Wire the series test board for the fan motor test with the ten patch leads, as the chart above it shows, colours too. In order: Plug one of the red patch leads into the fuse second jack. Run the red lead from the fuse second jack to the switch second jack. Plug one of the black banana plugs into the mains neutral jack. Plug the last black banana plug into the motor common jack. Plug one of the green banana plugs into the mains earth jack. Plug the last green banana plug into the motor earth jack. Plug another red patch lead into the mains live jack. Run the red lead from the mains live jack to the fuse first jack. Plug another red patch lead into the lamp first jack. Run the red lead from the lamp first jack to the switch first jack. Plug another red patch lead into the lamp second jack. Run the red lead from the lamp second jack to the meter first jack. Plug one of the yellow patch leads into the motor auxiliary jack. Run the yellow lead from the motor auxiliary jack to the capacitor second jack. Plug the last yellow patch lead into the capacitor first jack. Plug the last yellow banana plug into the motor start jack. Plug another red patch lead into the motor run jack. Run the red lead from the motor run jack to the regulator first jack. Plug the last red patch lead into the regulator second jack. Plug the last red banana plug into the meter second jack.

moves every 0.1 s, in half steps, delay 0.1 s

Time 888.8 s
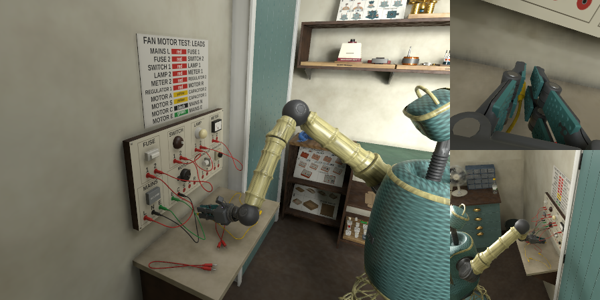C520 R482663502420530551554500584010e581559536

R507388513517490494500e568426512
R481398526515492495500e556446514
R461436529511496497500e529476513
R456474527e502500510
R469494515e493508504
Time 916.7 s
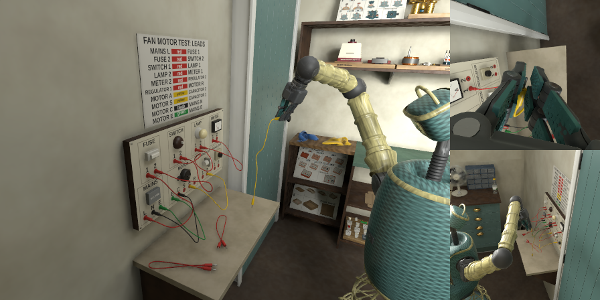C520 R566566541473591531555541428010e668542601

hold
hold
hold
hold
hold
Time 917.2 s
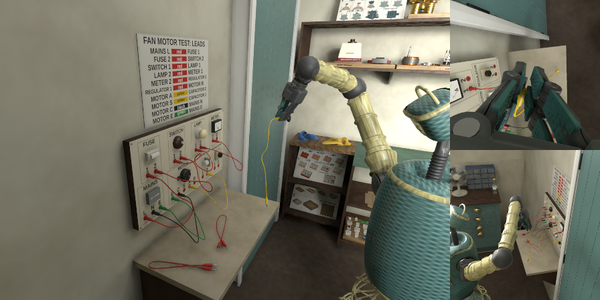C520 R566566541473591531555541428010e668542601

hold
hold
hold
hold
hold
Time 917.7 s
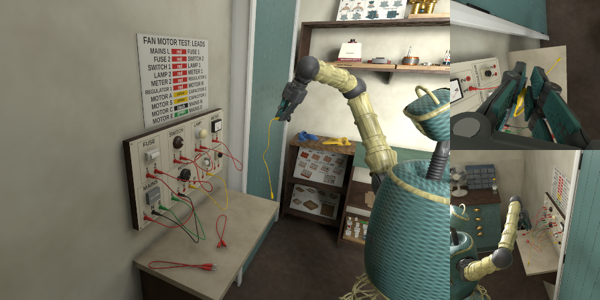C520 R566566541473591531555541428010e668542601

hold
hold
hold
hold
hold
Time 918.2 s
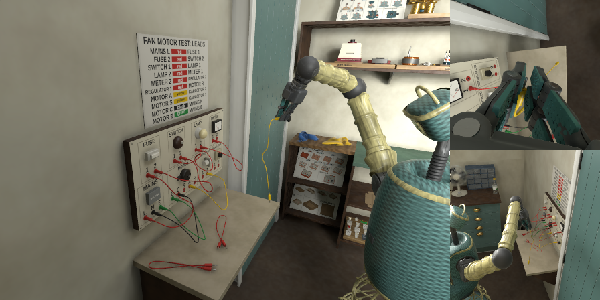C520 R566566541473591531555541428010e668542601

hold
hold
hold
hold
hold
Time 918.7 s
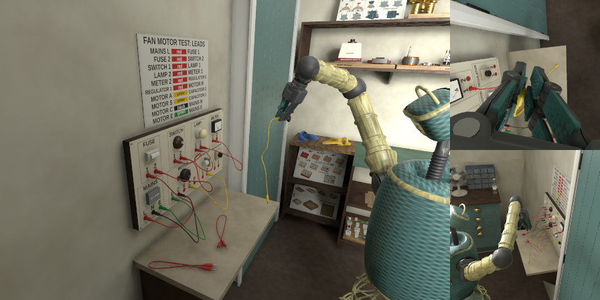C520 R566566541473591531555541428010e668542601

hold
hold
hold
hold
hold
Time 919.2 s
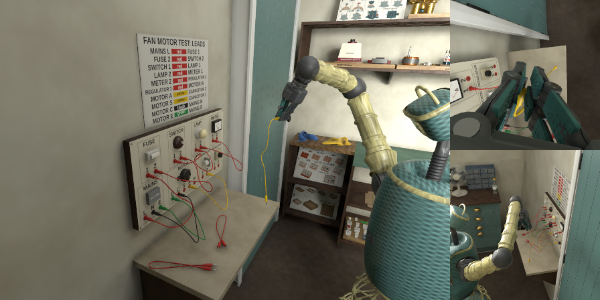C520 R566566541473591531555541428010e668542601

hold
hold
hold
hold
hold
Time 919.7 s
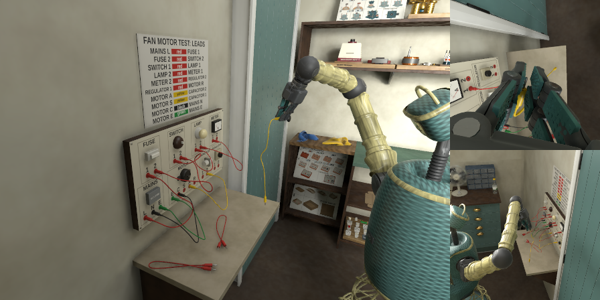C520 R566566541473591531555541428010e668542601

hold
hold
hold
hold
hold
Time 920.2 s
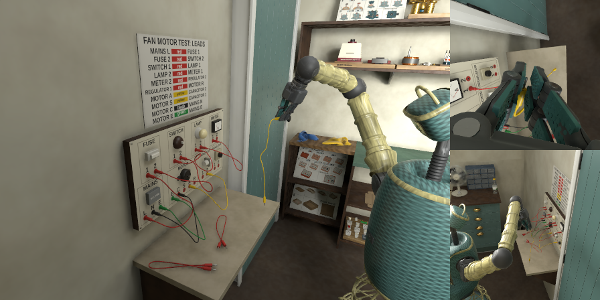C520 R566566541473591531555541428010e668542601

hold
hold
hold
hold
hold
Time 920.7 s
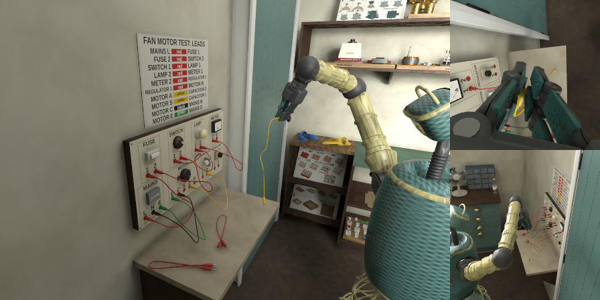C520 R566566541473591531555541428010e668542601

hold
hold
hold
hold
hold
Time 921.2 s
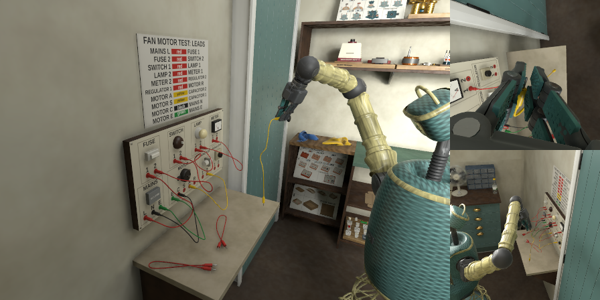C520 R566566541473591531555541428010e668542601

hold
hold
R499532499500496500500
R494566497500492500500
R484594485497484497500e478532526
R475606465493478493500e460534522
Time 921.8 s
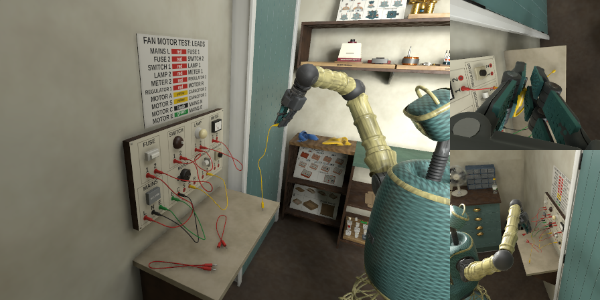C520 R565575540472591530558541430010e667544603

R467604442490472488500e444522507
R462592423490470485500e430512492
R458584414488468483500e417508480
R455582411487464482500e412510474
R454580412490460482500e406512472
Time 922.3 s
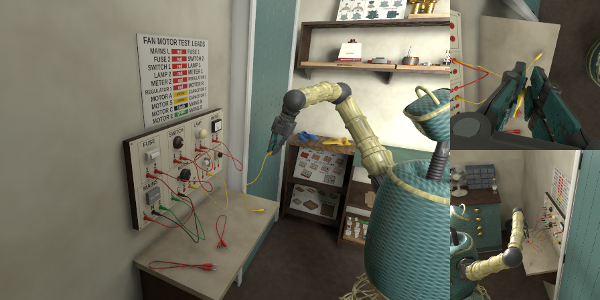C520 R555601522478596515580527446010e651548603

R451582412491458483500e399518468
R448584415494452483500e396526465
R444584420495446485500e396534462
R443584424497442486500e394542461
R438586428498438490500e395548459
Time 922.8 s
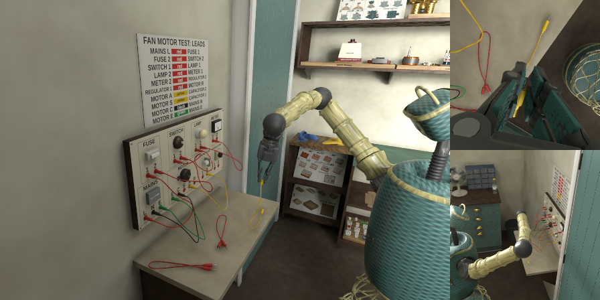C520 R541624500490599503598510485010e623554593

R436590437500438492500e401554459
R436594448501442493500e407560459
R434600465501454496500e418562464
R433604484500468497500e433560472
R439608503500482500500e447560483
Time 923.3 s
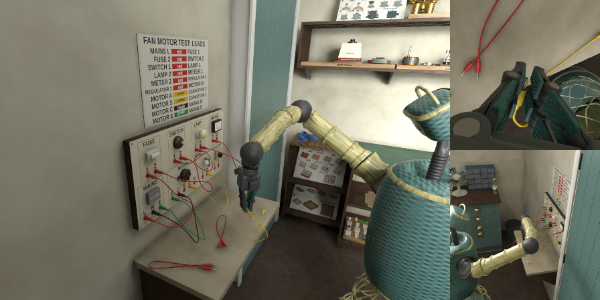C520 R526647487497600501595503532010e597568582

R451608514e459556491
R469592512e472544498
R487568505500500500510e480532498
R497534500500500500505
R499510499
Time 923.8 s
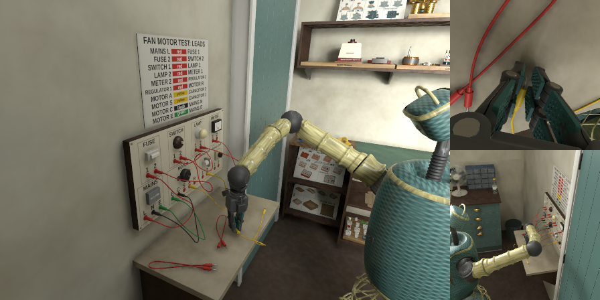C520 R515674489498600501592501539019e586582579

hold
R501498499506500503500
R503494494530500515500
R504490487557502527500e478418386
R507490481570502530500e468428362
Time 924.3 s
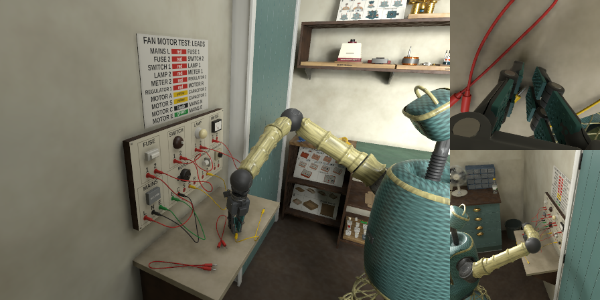C520 R515674488494599510592502539016e585577574

R507492481569502529500e466442350
R507496484566502529504e467460348
R509498481566502529500e467480345
R506500479565502528500e471492338
R507502481563502526500e477500335
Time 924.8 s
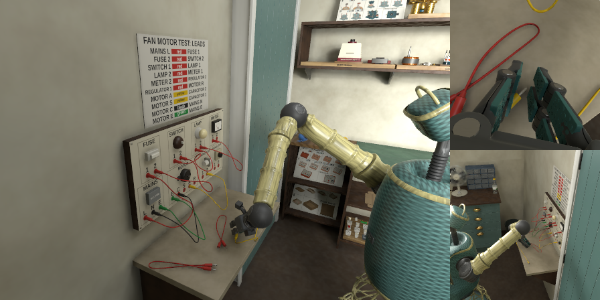C520 R517672484471570565592502539019e577564536

R507504481559500525500e483512346
R507504484542500517500
hold
hold
hold
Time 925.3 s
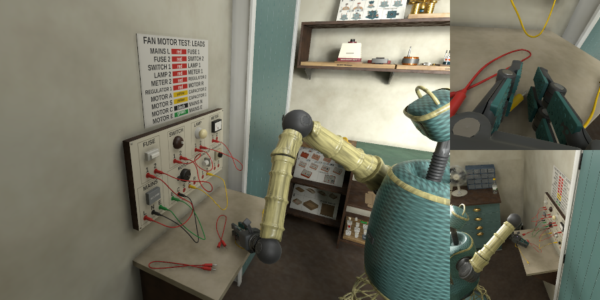C520 R518672481462531587592502539020e573566505

hold
hold
R501502499500500500500
R501498499500500500504
R500482500e518474484
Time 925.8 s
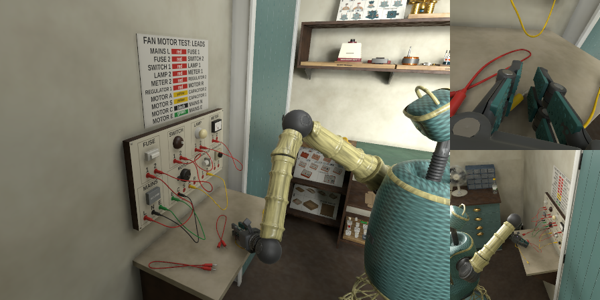C520 R518672481462531587592503539019e573566504

R500468497500504497508e527460468
R499474480499522499500
R495494468499536499500
R492508468499536499500
R496502475500528500500
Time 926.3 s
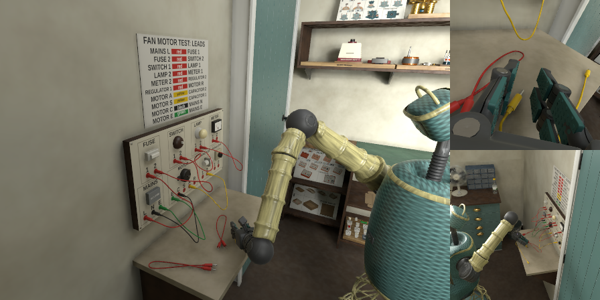C520 R517668476478532592597501523029e575563497

R501498487500516500500
R500500497500506500503
Re496506504
hold
hold
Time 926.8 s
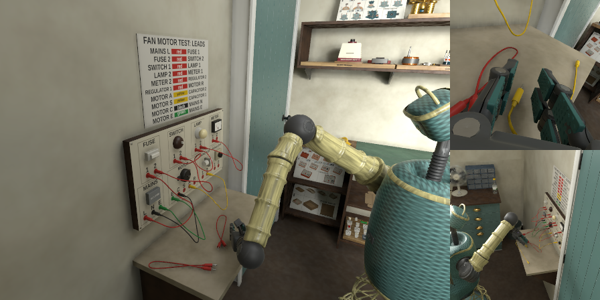C520 R517668474488533594599502512032e573568493

hold
R496520504
R492536509500498500497
R493532507
R497514503500500500470
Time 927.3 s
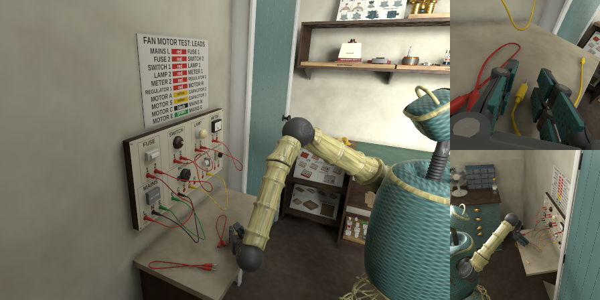C520 R516673475487532594599501513028e572570493

R501504499
hold
hold
R500498500e499502507
R502474504e508482515
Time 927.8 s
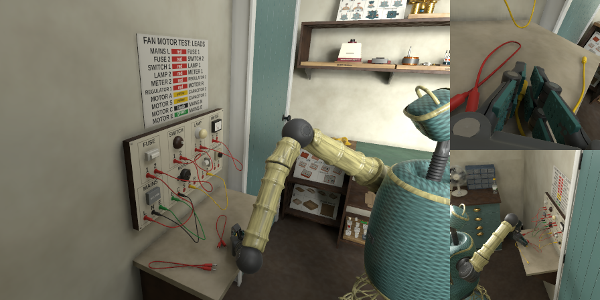C520 R516674475488532594599501513010e571571492

R506444511500498500500e533446500
R512422522501488496500e554414496
R516418529502478489500
R520418543504466481500
R526420563508448471500e576402588
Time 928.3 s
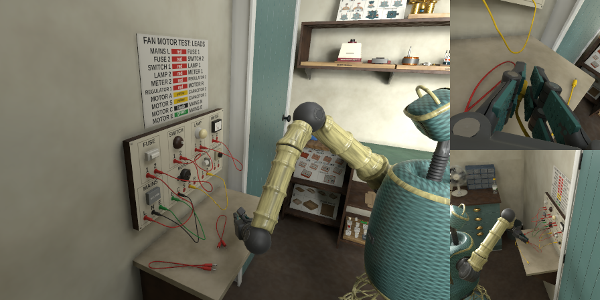C520 R519657481478532592597495525010e581556495

R525424578514434464500e588402613
R511434593524428462500e593412617
R487452598532432467500e582434605
R463470597536440473500e562458589
R441482592533452482500e538482574
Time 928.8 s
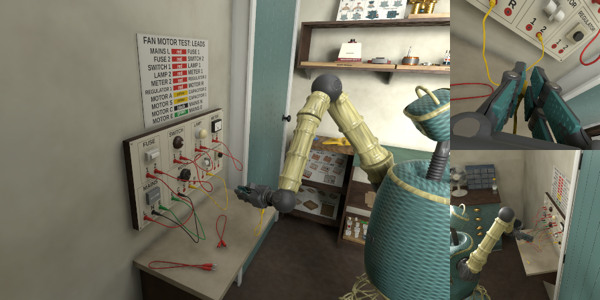C520 R520640504436529571559459570010e603532522

R422490583524466492500e515500563
R409494573513478498500e499514554
R400496565506488500500e484524546
R405498554501494501500e476528535
R425498539e477524522
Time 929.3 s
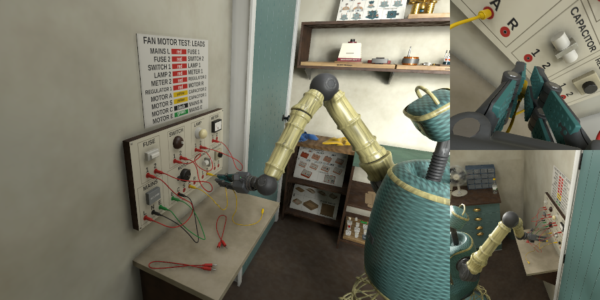C520 R498638525422523558538444574010e606533538

R450500524
R476498511
hold
hold
hold
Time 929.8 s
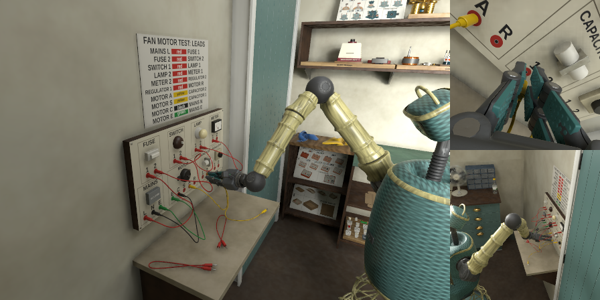C520 R489638530421523557538445574010e603536541

hold
hold
R499500499
hold
hold
R500500500
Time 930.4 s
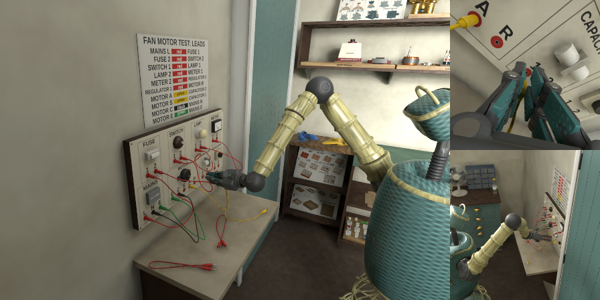C520 R489638530421523557538445574010e603537541

hold
R500500500500498500500
R499498504498494496500
R497496509497490494500
R496496507
R494498503
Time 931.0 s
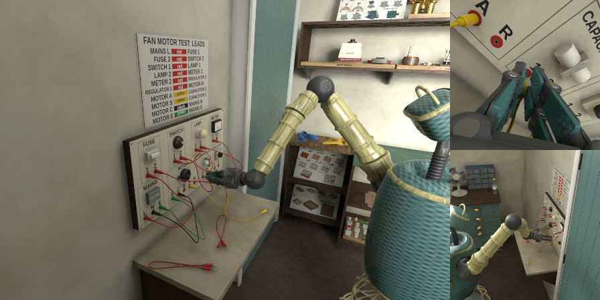C520 R488638531419525553533445577010e605536544

R490498502
R490498505
R489500506
R490500505
R492500503
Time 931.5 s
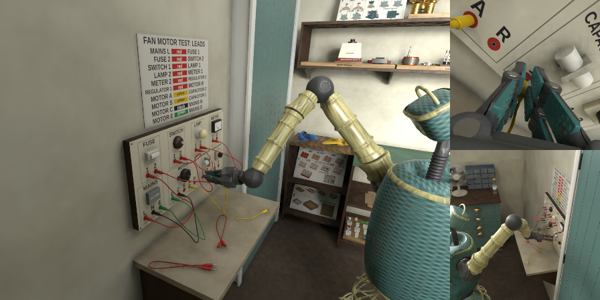C520 R486637532419526553533445577010e604536544

hold
R494500503500498500500
hold
hold
R492502503506492511500e489514514
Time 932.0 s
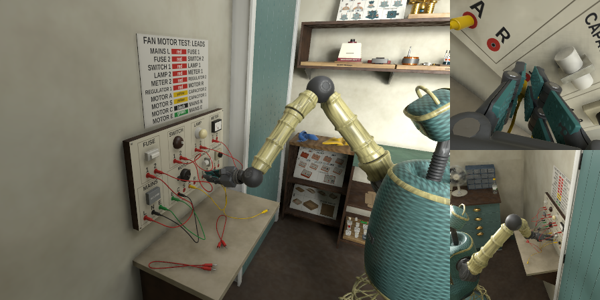C520 R486637532419527553533445577010e605536545

R489502506509484522500
R490504507506486517500
R489502506
R482502508
R476502511
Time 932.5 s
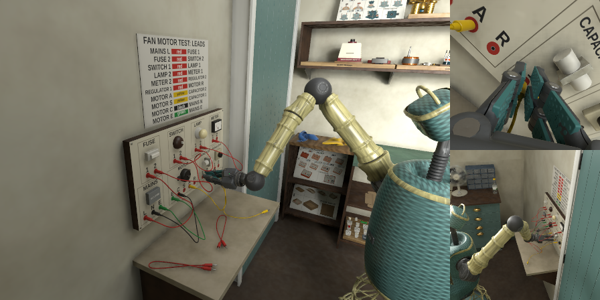C520 R485637532414517548532445577010e603539547

R474504514
R474504514
R476504513500498503500
R472504515
hold
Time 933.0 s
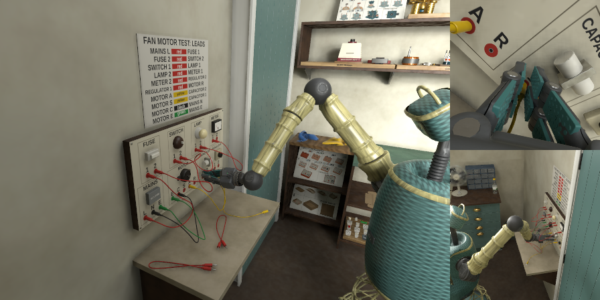C520 R483637533414517549533445577011e602539547

R479504511
R487504507
R493504504501498501513
hold
hold
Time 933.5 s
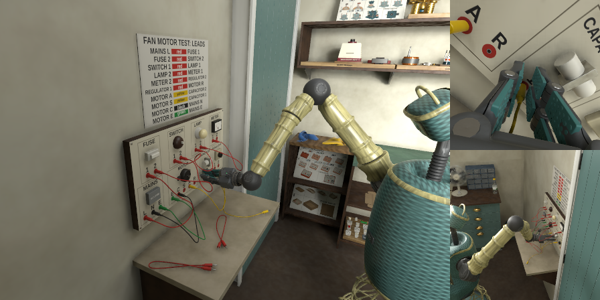C520 R482637534414516549533445576015e602539546

hold
hold
R501500499
hold
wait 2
R521500489e506496505
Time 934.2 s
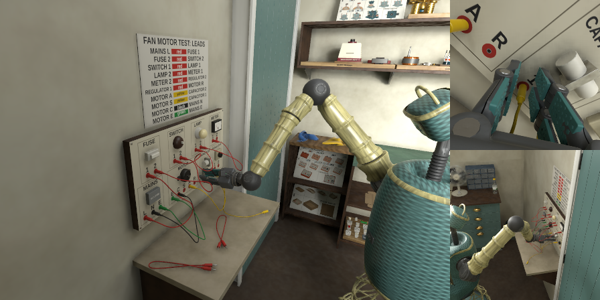C520 R482638534414516548533445577024e602540547

R545500476e516488501
R567496467e522478491
R581494458e528472485
R595496452e531468479
R605496447499502501500e532468472
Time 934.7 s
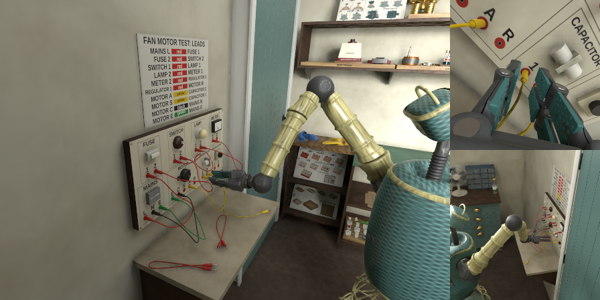C520 R495637527414516548532445577024e606535546

R609496446494510500500e526470464
R607498447489522498503e515478467
R591502456477542498500e492498482
R574506468466560498500e477512484
R563510474458574501500e470518480
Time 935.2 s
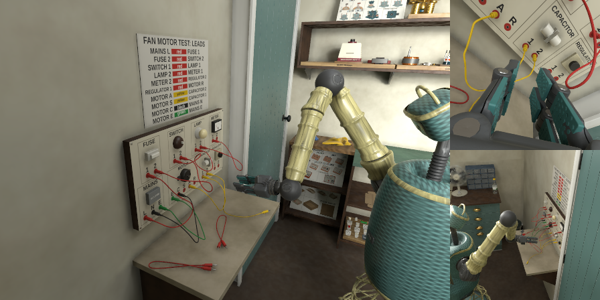C520 R523637514422521559545452576027e611530539

R557512477454584508500e461526483
R549522483455590515504e453534483
R542536493465594522500e448536473
R540550502484594526500e446532441
R537566513505594524500e433546423
